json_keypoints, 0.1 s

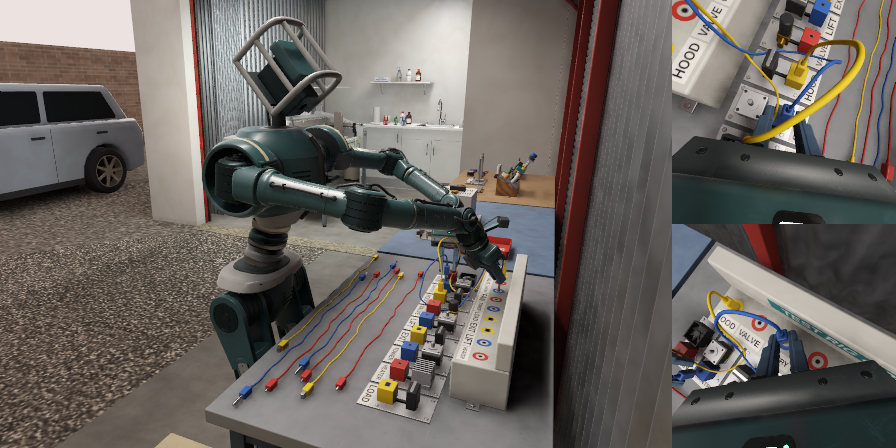R 606 117 127, 43 44 -79, 71 -71 0, 14. L 451 261 74, 11 -61 -79, -99 -17 -1, 28. Base. Camera 695 -1114 603, -39 88 -28, 91 41 1
{"right": {"points": [553.9, 64.4, 221.7, 594.1, 129.1, 127.5, 618.0, 105.3, 127.4]}, "left": {"points": [437.3, 334.0, 168.6, 427.0, 257.3, 73.8, 474.0, 265.2, 74.3]}, "base": [0.0, 0.0, 0.000]}

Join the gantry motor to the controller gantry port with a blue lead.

{"right": {"points": [553.9, 64.3, 222.0, 599.0, 124.2, 127.8, 613.2, 110.1, 127.7]}, "left": {"points": [442.1, 334.2, 168.5, 426.9, 258.3, 73.7, 474.4, 263.5, 74.0]}}
